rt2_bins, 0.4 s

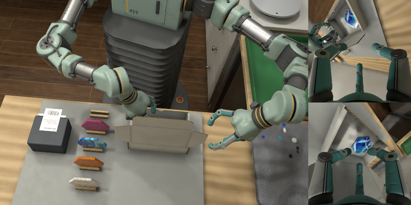R 462 149 925, -13 42 -90, -34 83 44, 46, tips 0 -31 146, 26 15 146, -27 15 146. L 501 379 1025, 14 -54 -83, -21 81 -55, 69, tips 0 43 147, 37 -22 147, -37 -21 147. Camera 948 272 1854, -51 -12 -85, -31 95 6

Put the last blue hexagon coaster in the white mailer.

0 133 91 149 115 114 183 172 128 128 128 128 128 128 128 128 128 128 128 128 128 128 128 130 128 128 128 128 128 128 128 128 128
